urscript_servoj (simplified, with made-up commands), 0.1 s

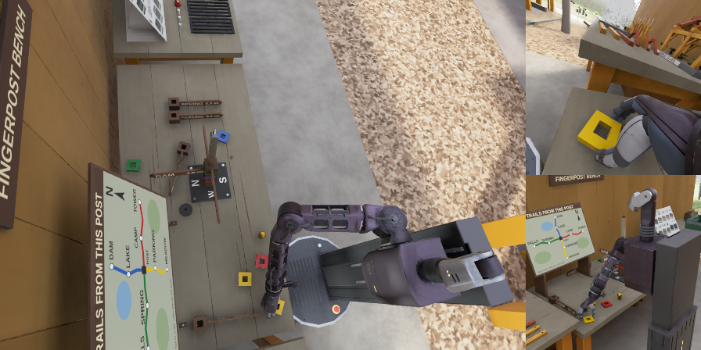R joints 76 19 -135 90 24 -4 76, 388 41 14, -25 14 -96, 49 87 0, 49, tips 13 9 104, 20 70 105, 5 71 105, -8 33 52, -18 33 47. Torso joints 659. Base. Camera 681 -82 1303, -26 -32 -91, -96 20 20
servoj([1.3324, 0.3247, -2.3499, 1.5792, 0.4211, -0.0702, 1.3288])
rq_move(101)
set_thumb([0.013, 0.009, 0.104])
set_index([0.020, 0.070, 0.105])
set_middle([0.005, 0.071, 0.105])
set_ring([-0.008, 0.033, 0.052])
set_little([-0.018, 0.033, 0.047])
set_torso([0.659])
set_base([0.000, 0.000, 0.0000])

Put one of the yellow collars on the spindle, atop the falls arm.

servoj([1.3309, 0.3240, -2.3502, 1.5774, 0.4208, -0.0701, 1.3285])
rq_move(147)
set_thumb([0.014, 0.033, 0.100])
set_index([0.019, 0.058, 0.104])
set_middle([0.005, 0.059, 0.103])
set_ring([-0.008, 0.034, 0.051])
set_little([-0.018, 0.033, 0.045])
set_base([0.000, 0.000, -0.0003])
